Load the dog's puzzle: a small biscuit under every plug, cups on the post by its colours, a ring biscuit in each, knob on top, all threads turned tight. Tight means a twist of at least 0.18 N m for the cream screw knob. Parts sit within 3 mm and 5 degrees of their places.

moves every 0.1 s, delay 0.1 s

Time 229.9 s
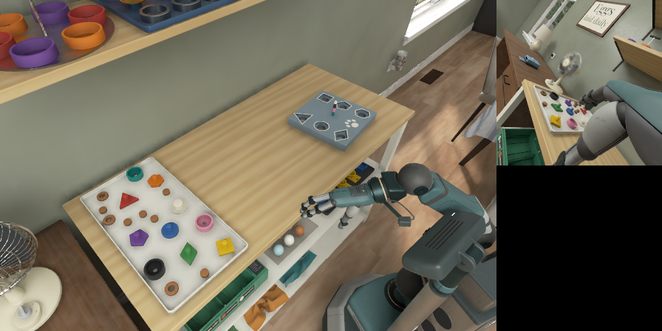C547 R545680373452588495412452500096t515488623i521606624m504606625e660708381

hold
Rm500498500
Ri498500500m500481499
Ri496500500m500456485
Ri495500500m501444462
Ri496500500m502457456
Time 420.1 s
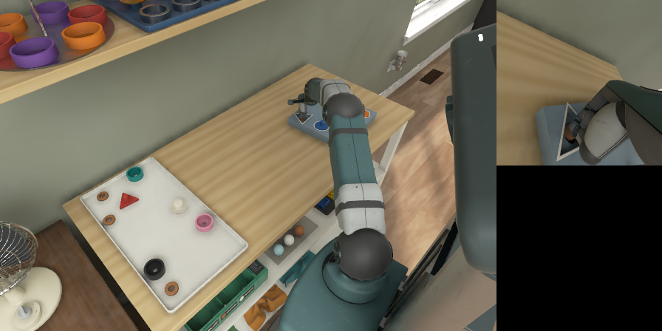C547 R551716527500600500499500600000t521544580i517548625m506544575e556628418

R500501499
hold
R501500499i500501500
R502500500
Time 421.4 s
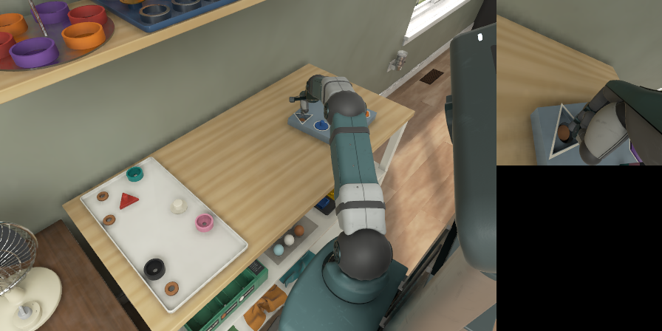C547 R552711527500600500499500600000t521544580i518548625m506544575e557626416

R500483500
R500494500
hold
hold
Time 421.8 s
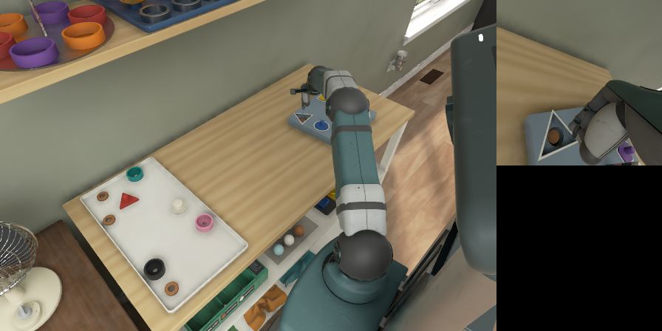C547 R553704527500600500499500600000t521544580i518548625m506544575e557622415

R497514498
R494528497
R495529498
R499521499
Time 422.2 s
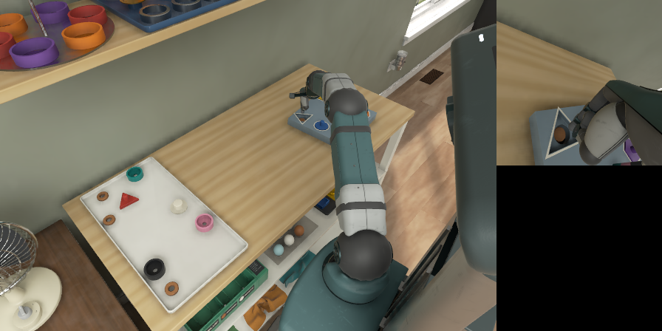C547 R552710527500600500499500600000t521544580i518548625m506544575e556624416

R500512500
R500507500
hold
R500501500
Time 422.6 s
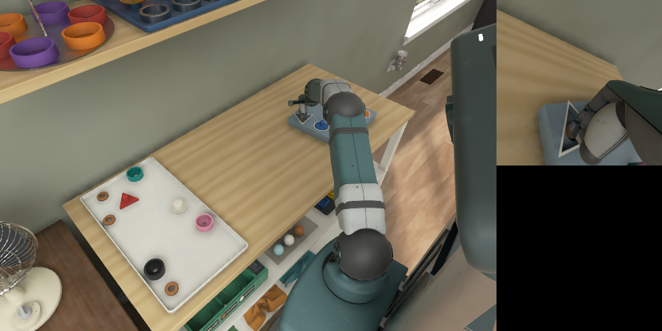C547 R551716526500600500499500600000t521544580i518548625m506544575e556627417

hold
R501500500i499500500
R502500501
R502500501
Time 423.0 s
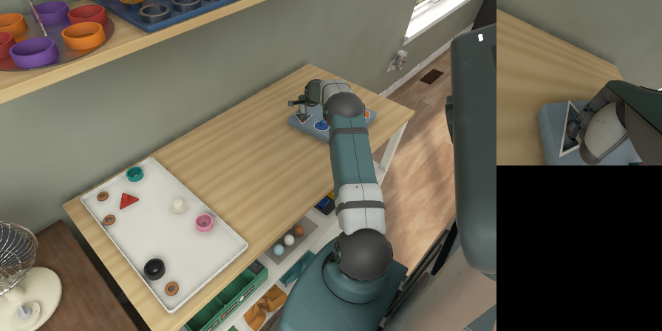C547 R551716526500600500499500600000t521544580i518548624m506544575e556627417

hold
R501500500
R501498500i500501500
R501494500
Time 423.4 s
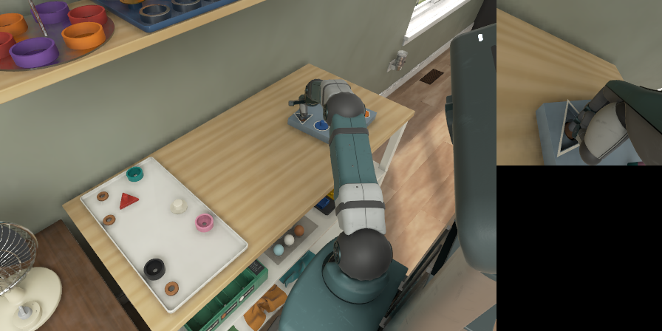C547 R552716527500600500499500600000t521544580i517547624m506544575e557628417

R501487501
R502481501
R502475501i500502501
R501473501
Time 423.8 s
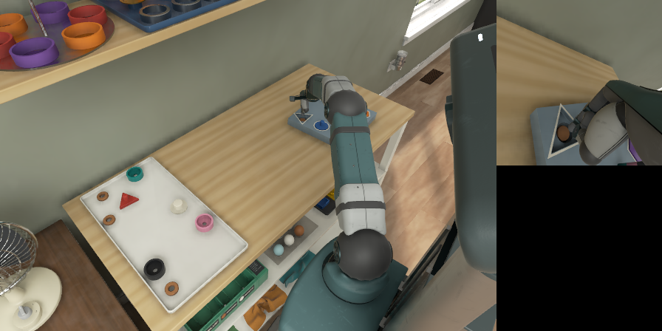C547 R553710527500600500499500600000t521544580i518546624m506544575e557625416

R500482500
hold
hold
R500500500
R499498499
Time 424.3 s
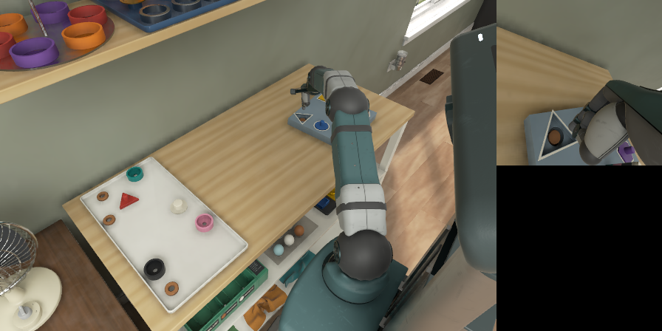C547 R553704527500600500499500600000t521544580i518548625m506544575e557622415

R492493495500498500500
R482488489500496499500
R469488480501493499500
R459491473501491498500
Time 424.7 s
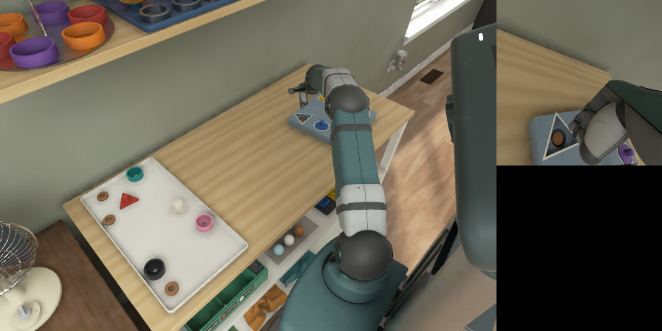C547 R549701525501600500497500600000t521544580i518548625m506544575e555619413

R454495470500489498500
R452499469500489498500
R451501470500488498500
R451501469500488497500
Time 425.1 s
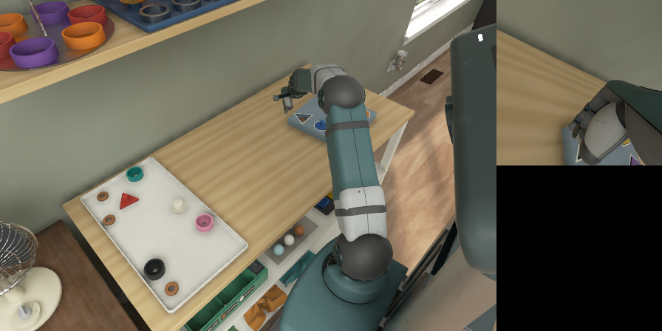C547 R531699513504600502482499598000t521544580i518548625m506544575e548608405

R451501469501488498500
R450502469501488498500
R450502469501487498500
R450502469501487498500
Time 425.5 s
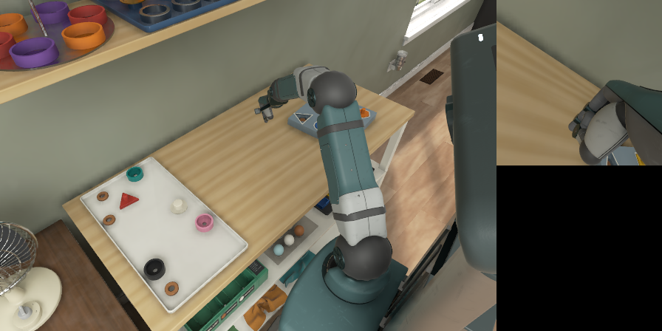C547 R510700499507600504464498593000t521544580i518548625m506544575e541602399

R450502468501487498500
R450502468501487498500
R451502468501487498500
R451502468501487498500
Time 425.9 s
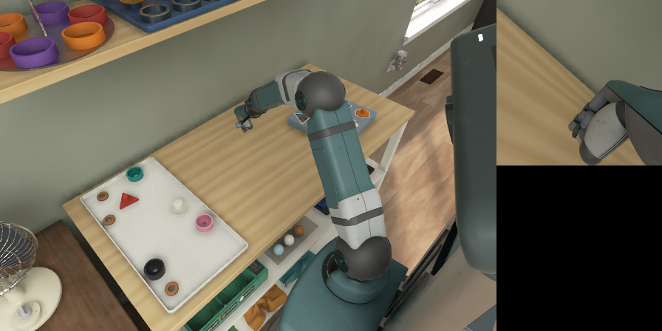C547 R490701486509599508446498584000t521544580i518548625m506544575e533599393

R450502468501487498500
R450503468501486498500
R450503468502486498500
R451502468502487499500
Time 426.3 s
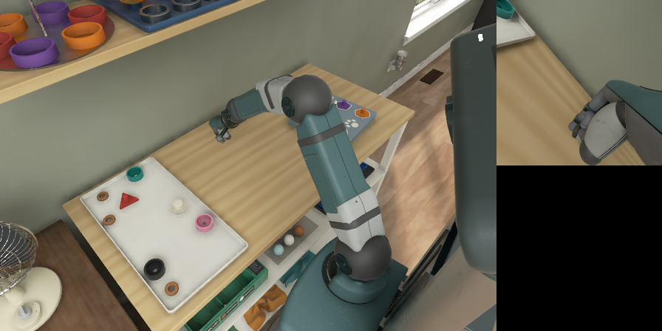C547 R470702473510599512430499572000t521544580i518548625m506544575e526598388

R451502468502487499500
R451502468502487498500
R451502467501487498500
R451502467502487499500
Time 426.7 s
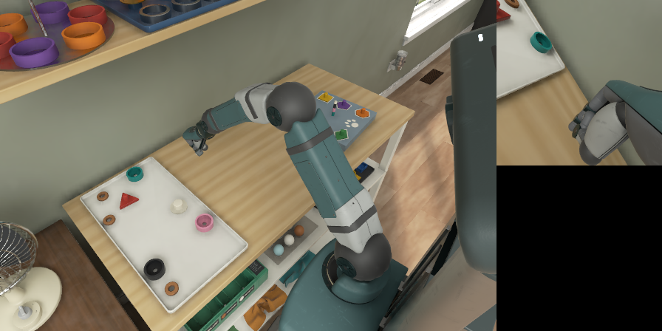C547 R449703460510598517417499556000t521544580i518548625m506544575e517600384

R451502467502487499500
R451502467502487499500
R452503467502488499500
R452503468502488500500
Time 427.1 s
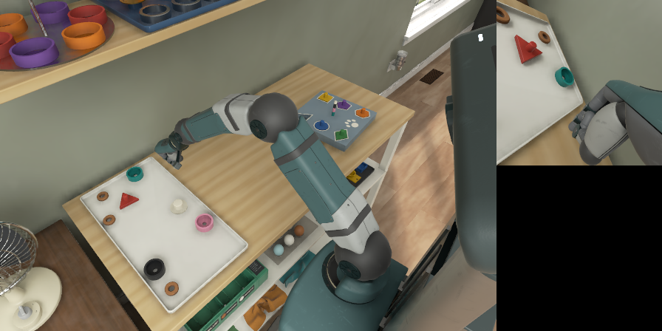C547 R429703446509597522408500539000t521544580i518548625m506544575e509603380

R452504468502488500500
R452506467502488499500
R453508468502489500500
R457509471502491500500
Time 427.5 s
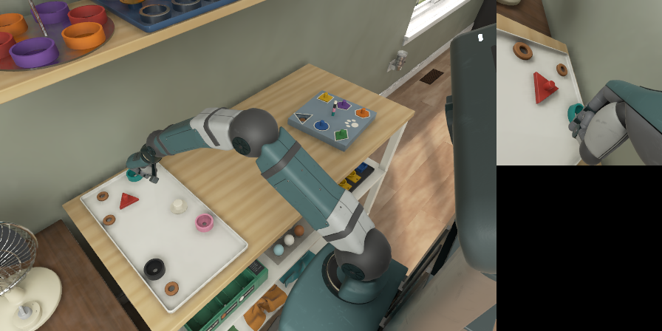C547 R408705433506596526402500522000t521544580i518548625m506544575e499610376

R467510477501493500500
R477509484501495500500
R487505491
hold
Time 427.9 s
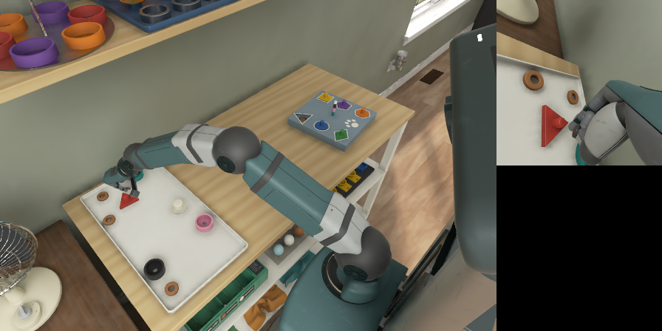C547 R393709424504596529401501511000t521544580i518548625m506544575e491619373

hold
hold
Rt500500502i499503501
Rt499498518i499517504m500501511
Rt497481538i501538504m499512533
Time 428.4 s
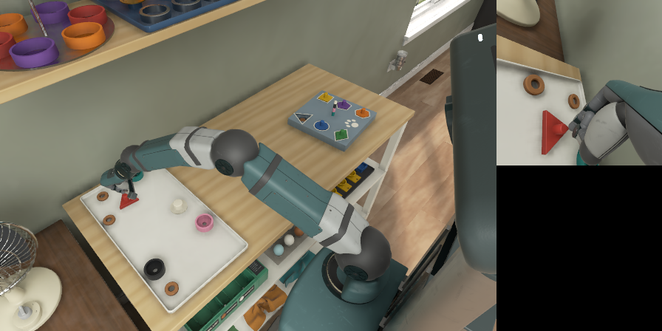C547 R392710423503596529401500510000t521544580i518548625m506544575e490619372

Rt495458541i504545501m499541547
Rt496447526i505537497m500555539
Rt497461509i506526495m502550519
Rt499478498i504515496m501529503
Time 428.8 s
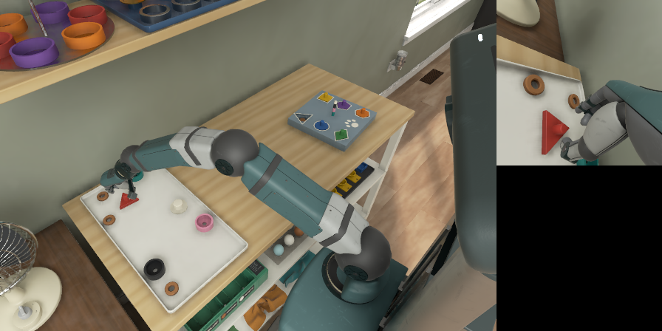C547 R392710423503596529401500510059t516510625i520591628m505576622e490619372

Rm501513499
hold
hold
R500501500t500516502i500491500m500488500
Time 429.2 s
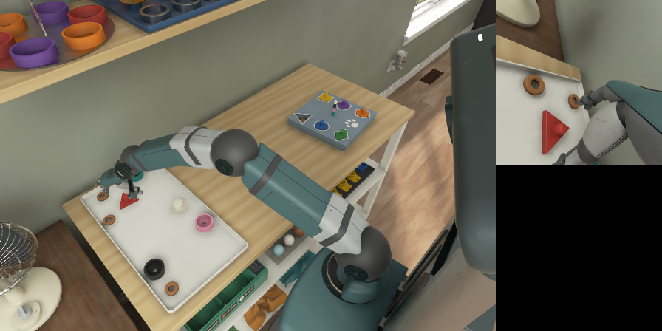C547 R392710423503596529401500510096t515488623i523602625m506606625e490619372

R500502500t500518502i500490500
Rt500517501m500488500
Rt500512500i500491499m500488500
R500501500t500512500i500489500m500488500
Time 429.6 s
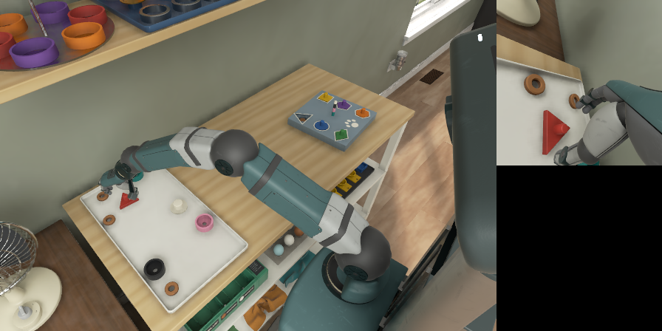C547 R392710423503596529401500511072t515506625i523592626m506593625e490620373

R500502500t500515500i500488500m500488500
R500502500t500512500i500488500m500488500
R501502500t500510500i500488500m500488500
R501502500t500509500i500488500m500488500
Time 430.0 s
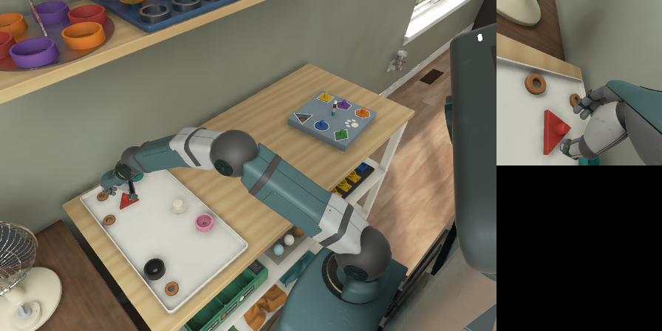C547 R392711423503596529401500510043t515520625i523578625m506578625e490620373

R500502500t500508500i500488500m500488500
R500503500t500502500i500498500m500499500
R500504500t500506498i500497499m500497499
R500507500t500501500i500498500m500499500
